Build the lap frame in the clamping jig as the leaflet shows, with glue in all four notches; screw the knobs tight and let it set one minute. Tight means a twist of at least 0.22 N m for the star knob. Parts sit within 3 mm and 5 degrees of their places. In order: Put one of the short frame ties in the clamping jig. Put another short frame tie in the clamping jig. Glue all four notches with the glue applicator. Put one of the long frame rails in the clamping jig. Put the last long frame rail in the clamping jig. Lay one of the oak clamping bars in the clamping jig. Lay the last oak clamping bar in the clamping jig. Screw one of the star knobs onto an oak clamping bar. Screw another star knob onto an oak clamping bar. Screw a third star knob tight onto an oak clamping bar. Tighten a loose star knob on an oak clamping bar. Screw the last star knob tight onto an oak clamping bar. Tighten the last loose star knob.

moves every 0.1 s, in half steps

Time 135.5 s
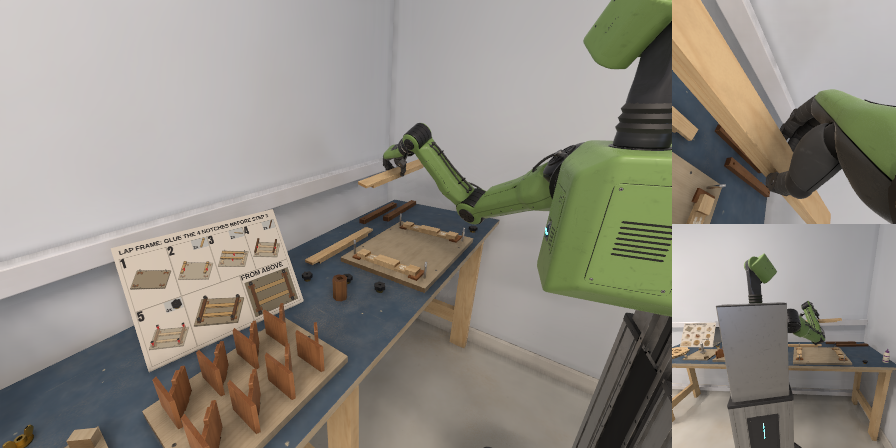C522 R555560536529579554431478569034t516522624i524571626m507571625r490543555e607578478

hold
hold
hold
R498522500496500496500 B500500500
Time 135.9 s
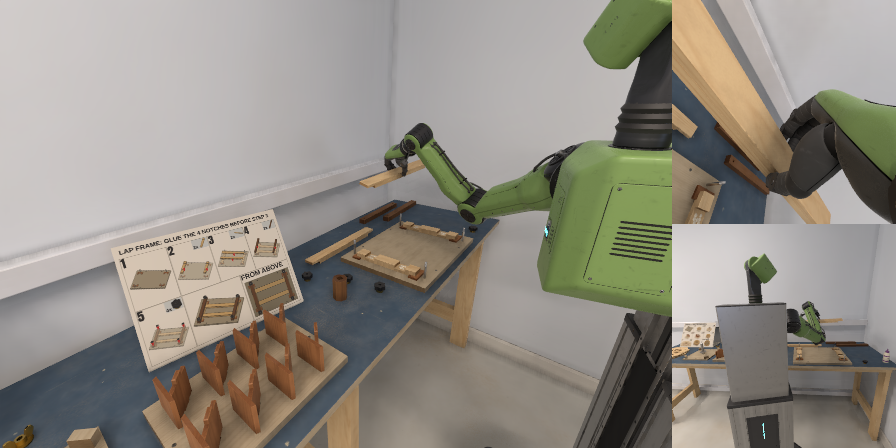C522 R557560537529579554431478569034t516522624i524571626m507571625r490543555e609578478

R498548502492502494500
R496574504494500494500
R496590506498496496500
R496606504498494496500
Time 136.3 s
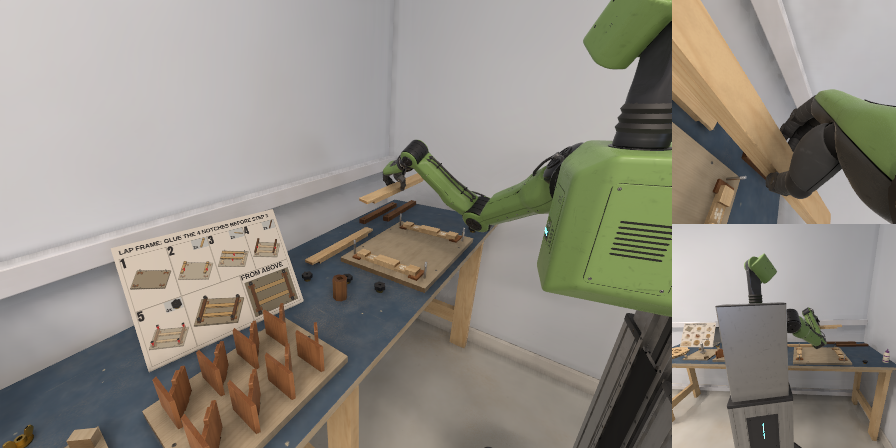C522 R556575538532580551430484570034t516522624i524571626m507571625r490543555e612583476

R498612502498494498500
R498616500496494498500
R500616498496494498500
R502616496496492500500
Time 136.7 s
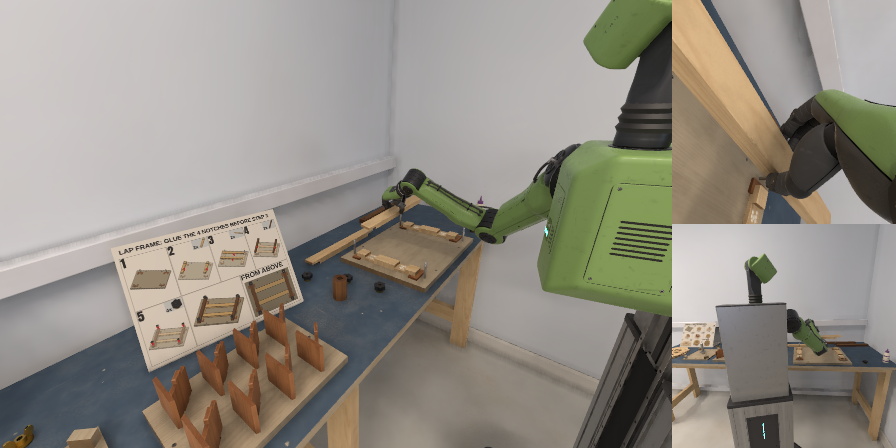C522 R556603538531581550426487566034t516522624i524571626m507571625r490543555e620592470

R506614494494492502500
R508602492494494502500t500526493i498486497
R506584492496494502500
R502548494498496502500
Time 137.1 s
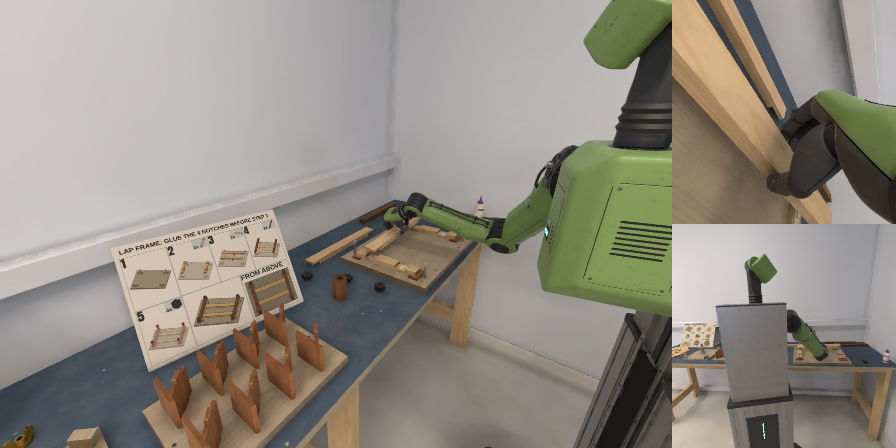C522 R558623537528583549423489563034t514522624i523571626m506571625r490543555e627598465

R500516496
hold
hold
hold
R500504500e500506500
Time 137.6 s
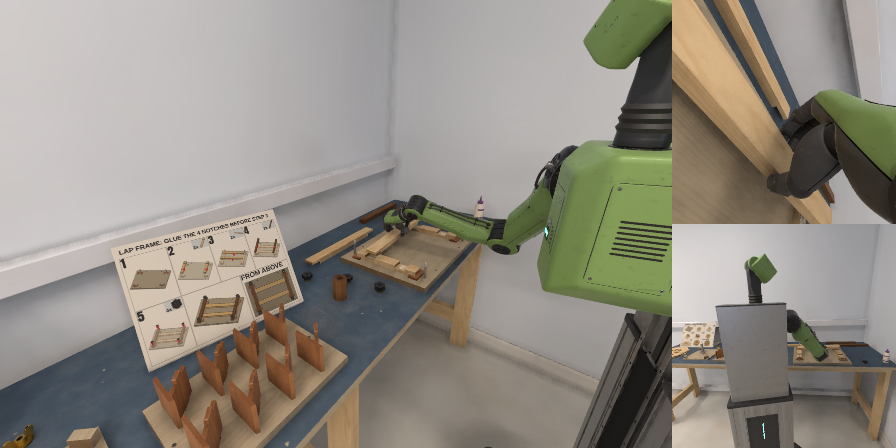C522 R558624537528583549423488563034t514522624i523571626m506571625r490543555e627598464

R500514500t503526492i499487497e500514500
R500516500e500516500
hold
hold
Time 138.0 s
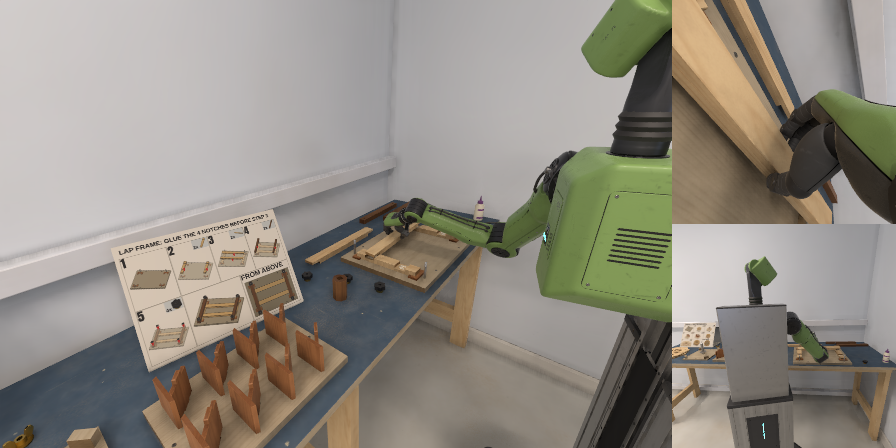C522 R558626537528583549423488563034t515522624i524571626m506571625r490543555e627601464

hold
hold
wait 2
R500494498
R500488498e500492500
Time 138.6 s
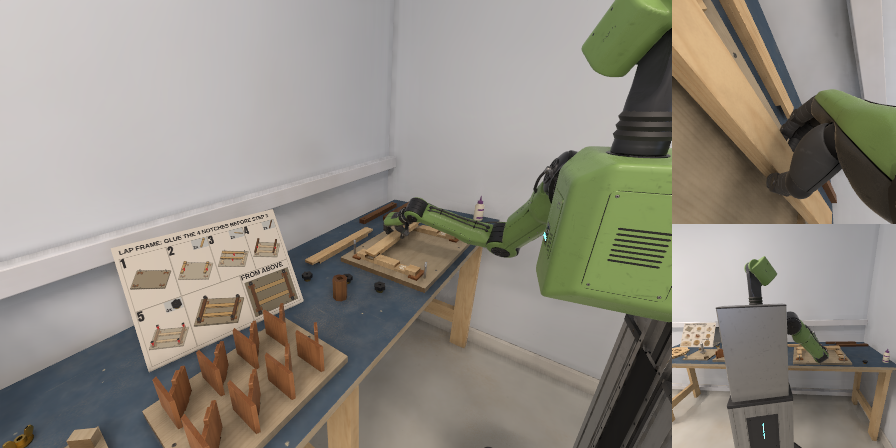C522 R558626537528583549423488563034t515522624i524571626m506571625r490543555e627601465

Re500490500
hold
hold
hold
hold
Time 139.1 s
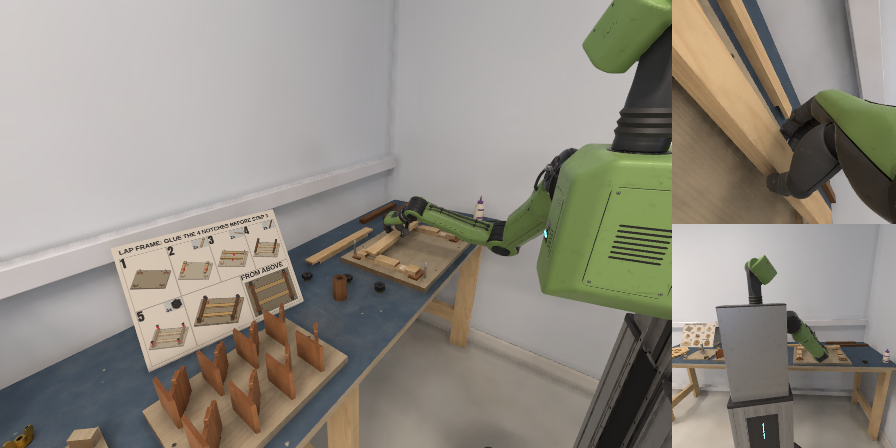C522 R558625537528583549423488563034t515522624i524571626m506571625r490543555e627600464

hold
R498508500498500502500
R498518502498502504500
R498518502
R498512500498500500500
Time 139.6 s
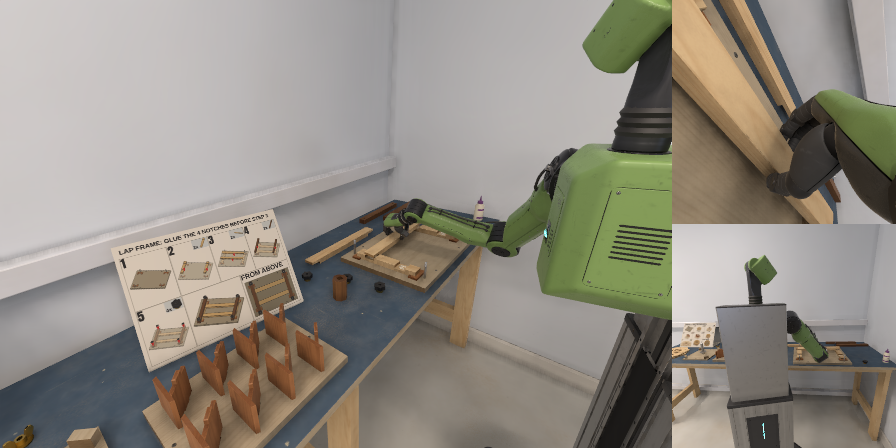C522 R557628537526584547424488564034t515522624i523571626m506571625r490543555e627600464

R496506496498500498500
R494508492496500498500
hold
R500510496498500498500
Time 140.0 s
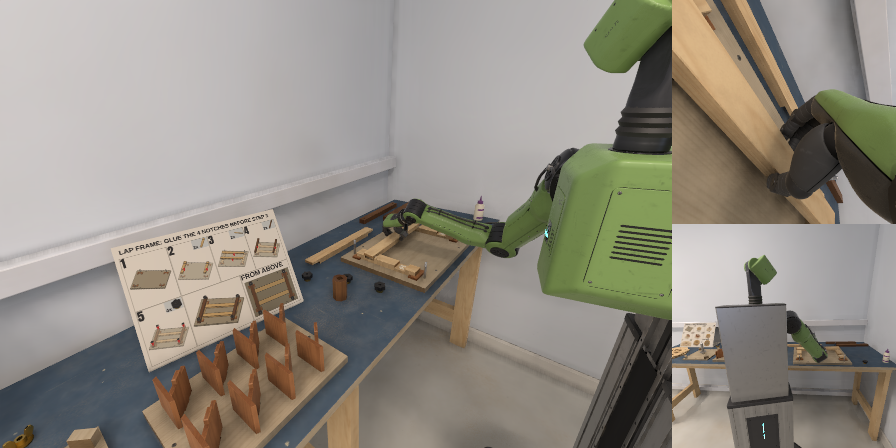C522 R557628536527584546424489564034t515522624i523571626m506571625r490543555e626601463

R502508496
R504500494
R506502494
R504502494
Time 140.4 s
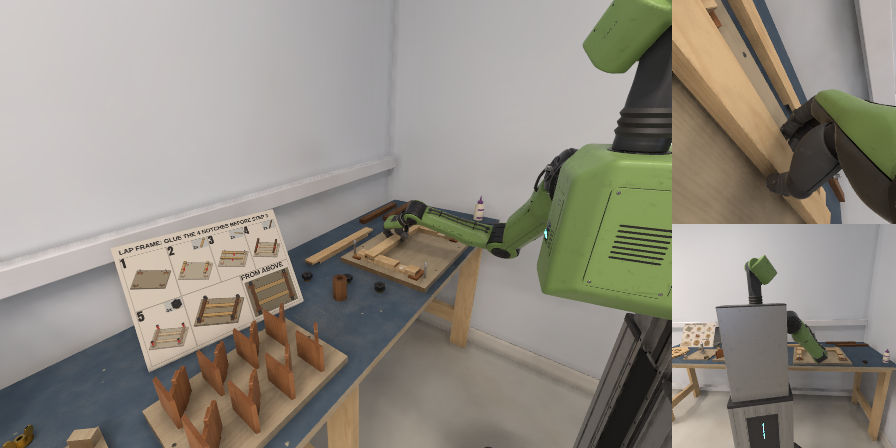C522 R558630535527584546424490564034t515522624i523571626m506571625r490543555e627601463

R504500494
Rt504526492
R502498498500500498500
R500500498498502496500
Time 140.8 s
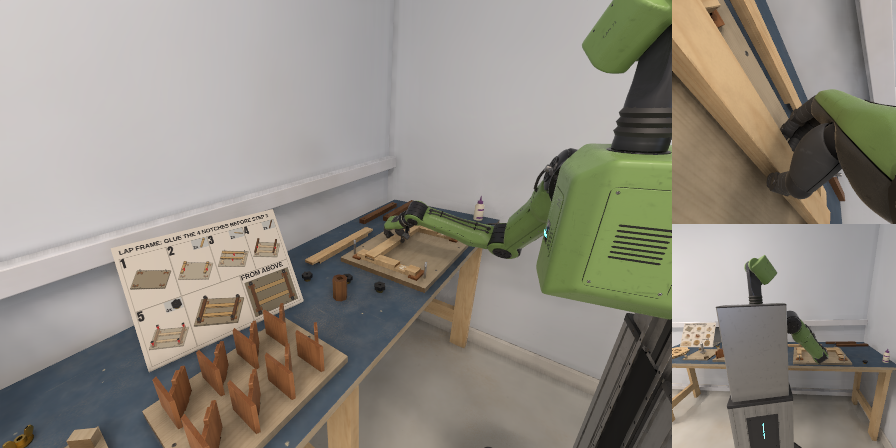C522 R558630535528584546424490564034t515523624i524572626m506572625r490543555e628601463

R498500502494506494500
R498500504492508494500
R496498504492506494500
R498498504494504494500
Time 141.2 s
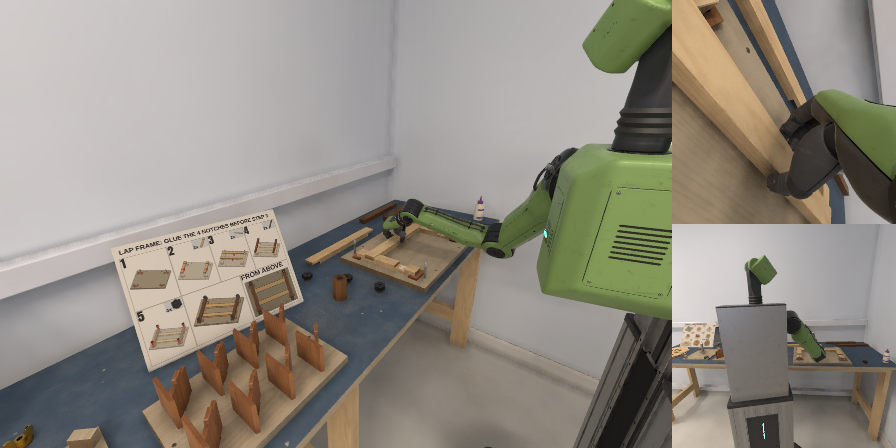C522 R558630535533585541426497567034t515522624i524571626m507572625r490543555e623601463

R498496502496504496500
hold
hold
R502498500
hold
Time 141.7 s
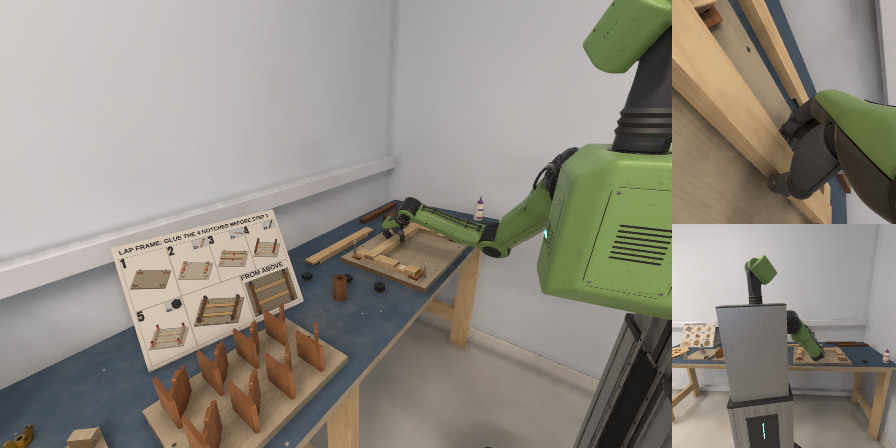C522 R557630535535585539427499568034t514522624i524571626m507572625r490543555e621600464

hold
R502498502
R504498504t506526492m499487495
R504498504
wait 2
R502500500
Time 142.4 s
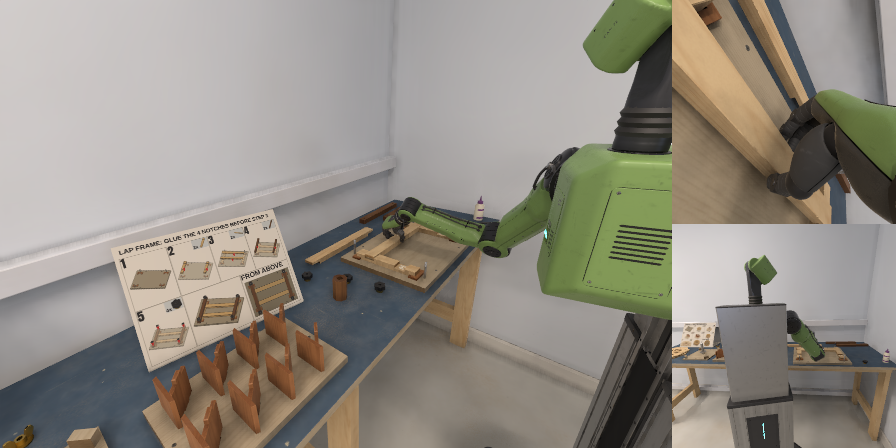C522 R558630536535585539427499568034t514522624i524570626m507571625r490543555e621600464

R502500500502500500500
R502502500
R502502500
R502506500500500500500t507527492
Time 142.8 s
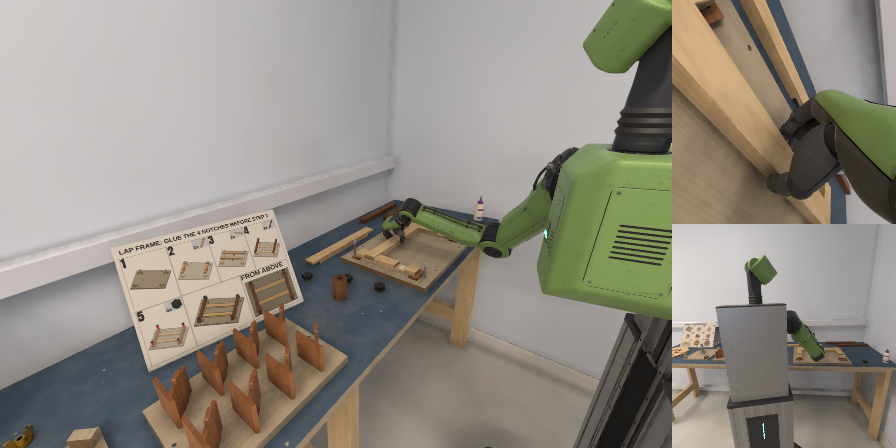C522 R558631536535585539426499568034t515522624i524571626m507571625r490543555e621601463

R502508500
hold
hold
Rt503514497i499494498m500494498
R502500502t501500500i501500500m500499500
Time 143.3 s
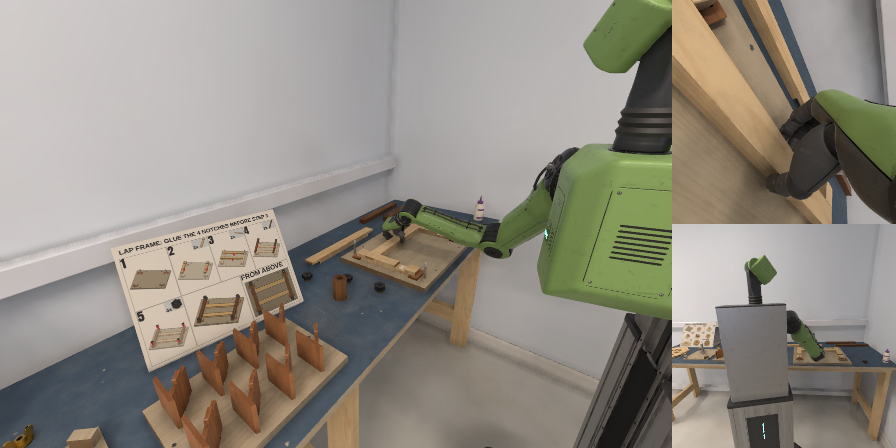C522 R558632536534585540426498567035t515521624i524571625m507572625r490543555e621601463

Rt500499500i500502500m500501500
Rt500498500i500503500m500503500
R502498500t500497500i500504500m500504500
Rt500493500i500509500m500508500r500499503
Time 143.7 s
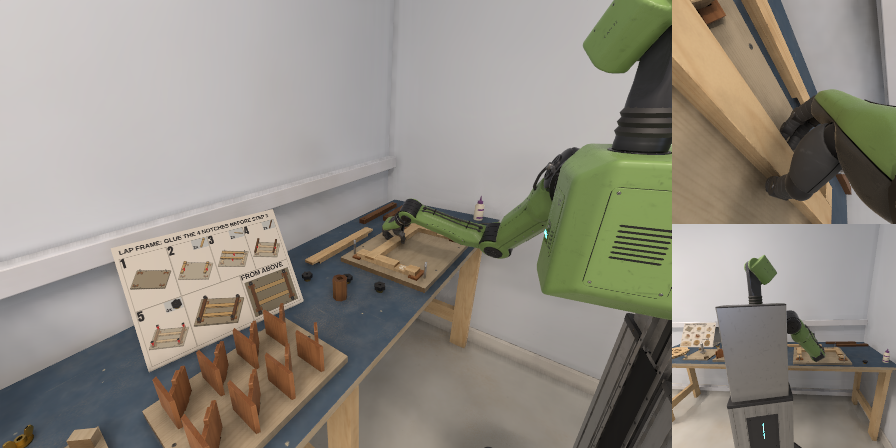C522 R558631536535585539426499568043t515517624i524575625m507575625r490543556e621601463

Ri500508500m500506500r500499505
R500498500i500505500r500499505
Rt501499500r500499506
Rr500499505
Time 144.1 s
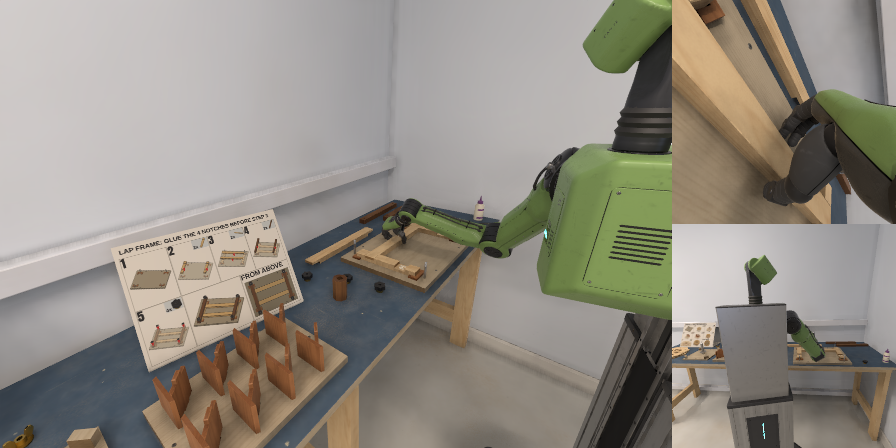C522 R558631536535585539426499568053t515512624i524581626m507580625r490541563e621601463

Rm499500501r500499504
hold
hold
R498500498
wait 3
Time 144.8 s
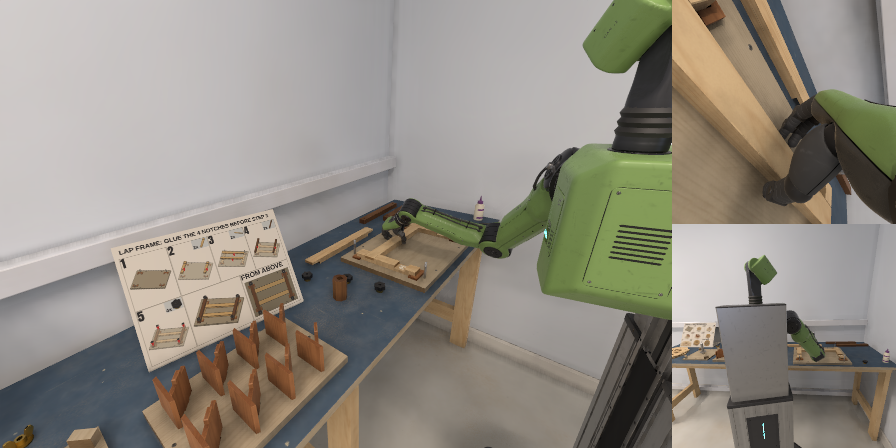C522 R558631536535585539426499568053t515512624i524581626m506581626r490540566e621601463

R500494500
R500482500e500482500
R500466500e502464500
R500454500e502454500
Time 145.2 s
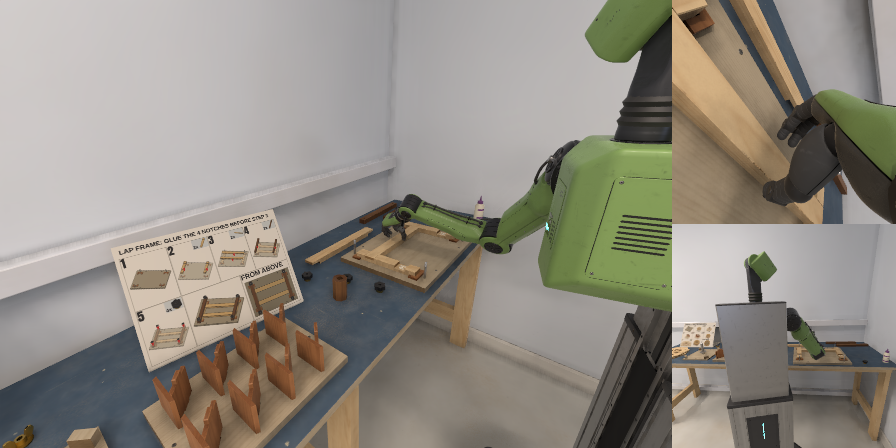C522 R558626536535585539426499568053t515512624i524581626m506581626r490540566e621597463

R502456498e502456500
R500466500e502464498
R500484500e500480498
hold
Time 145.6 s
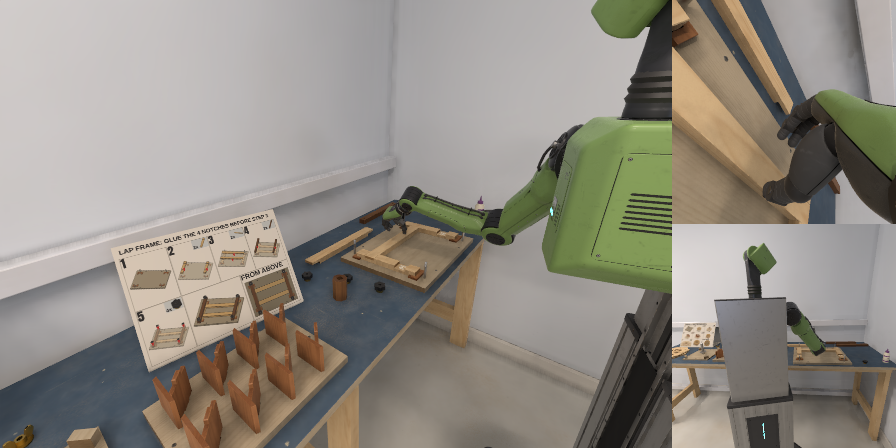C522 R558620536535585539426499568053t515512624i524581626m506581626r490540566e621590463

hold
hold
hold
R508488518502504500500t500498500i500502500m500502500
R520480538504510498500
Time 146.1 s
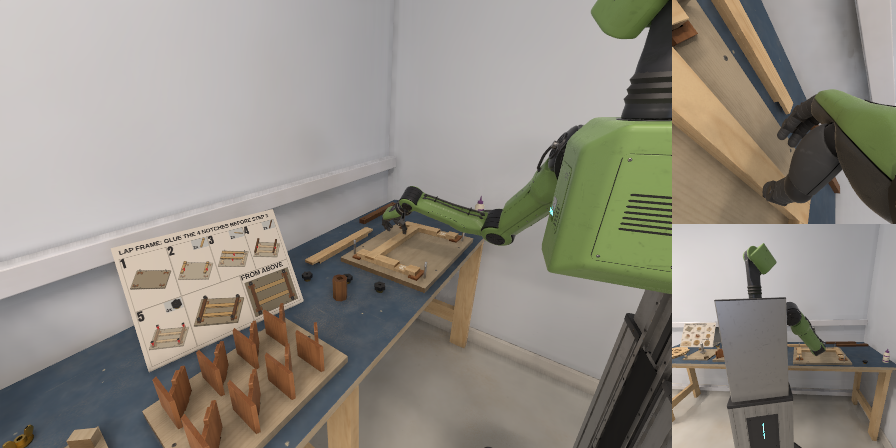C522 R558620537535585539427499568054t515512624i524582626m506581626r490540566e621589464

R534478560502516498500
R547480574502522496500
R557480584502524498500
R565482587500526498500
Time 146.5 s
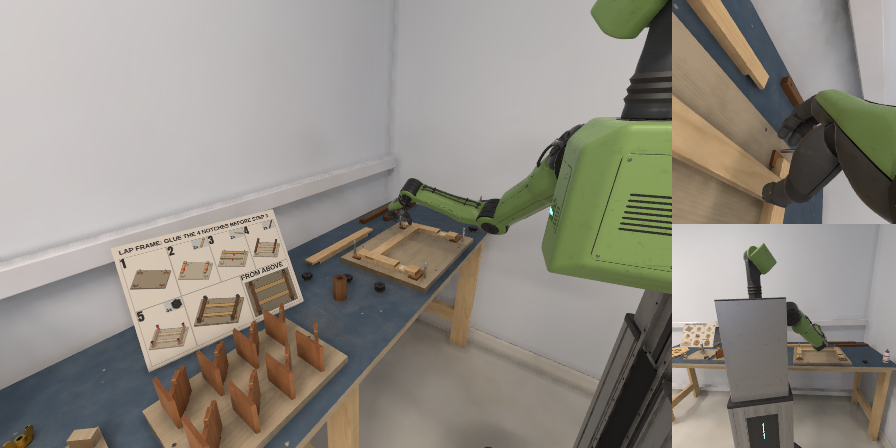C522 R568616552542584535437499578057t515511624i524583626m506582626r490540566e620582470

R565482579500524498500
R556484562500520500500
R534490534
R514494512502504500500
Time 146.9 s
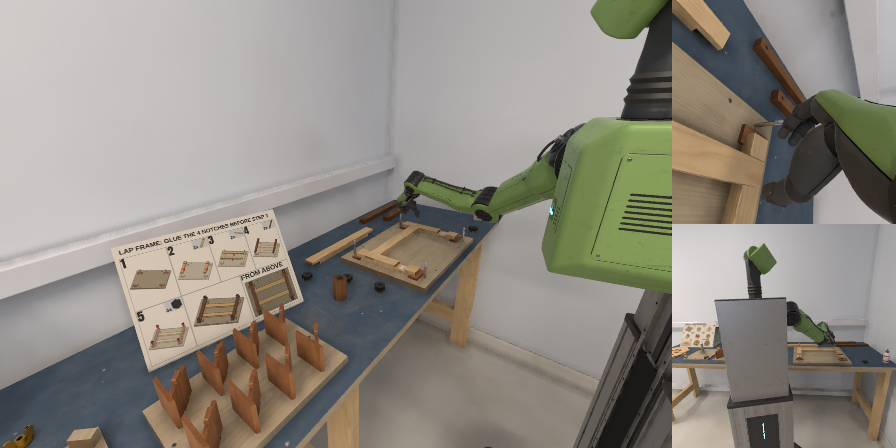C522 R579613565547584528449500586057t515511624i524583626m506582626r490540566e618575476

hold
hold
B500500501
B500500508
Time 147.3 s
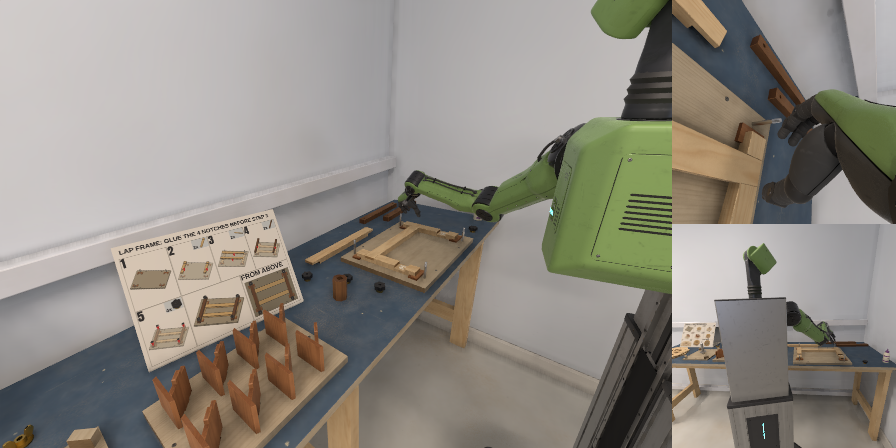C522 R579612565547584528449499586057t515511624i524583626m506582626r490540566e618575476

B500500522
R496500498 B500500538
R494500496 B500500552
B500500562
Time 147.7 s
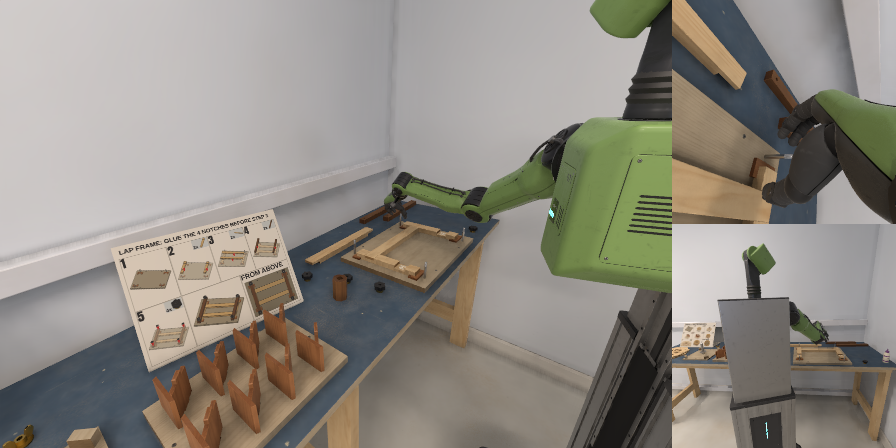C522 R559613559544584533441499581057t515511624i524583626m506582626r490540566e607575475

R498498498500500500500 B500500570
R498498500 B500500574
B500500573
B500500568
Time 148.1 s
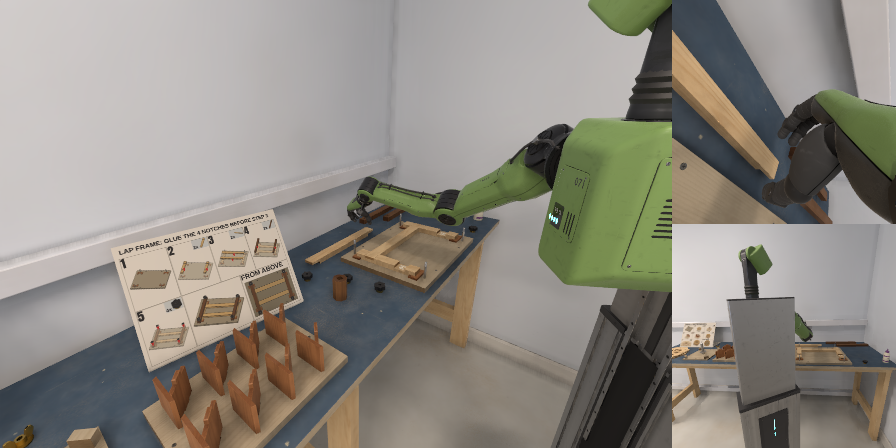C522 R518613541536584541425499566057t515511624i524583626m506582626r490540566e583575469

B500500560
B500500550
R502500501 B500500536
R502500501 B500500520
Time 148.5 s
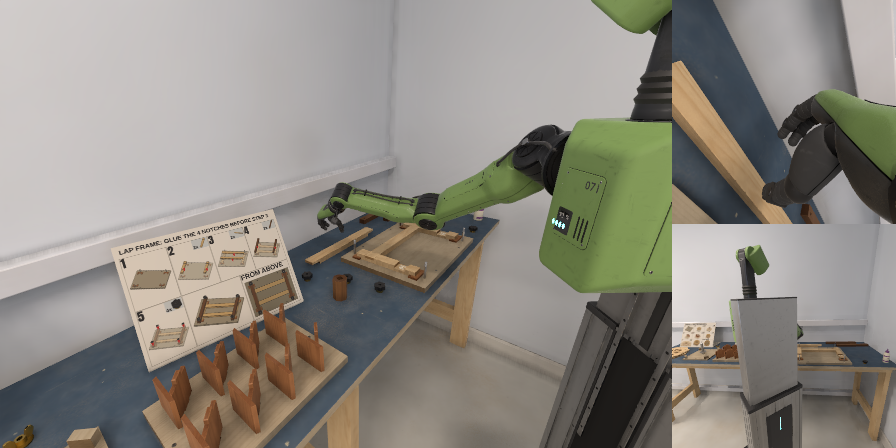C522 R494612525530584546417499555057t515511624i524583626m506582626r490540566e567575462

R504500502
R503500504
hold
hold
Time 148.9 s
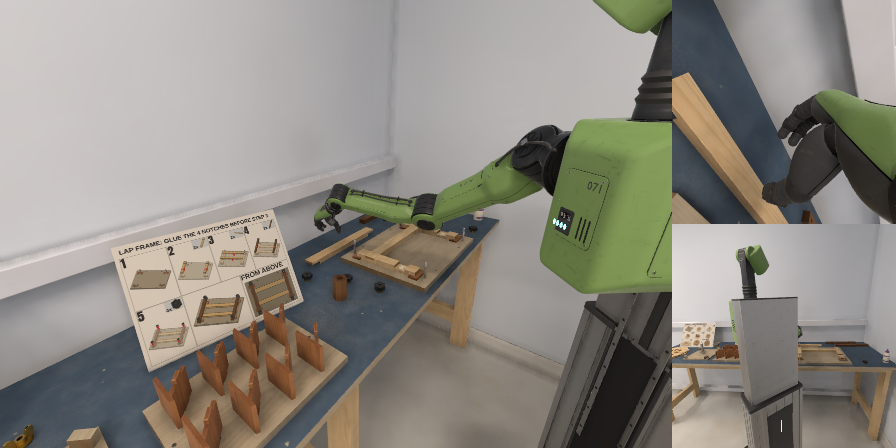C522 R491613523529584547416499554057t515511624i524583626m506582626r490540566e566575461

R499500497
hold
hold
hold
hold
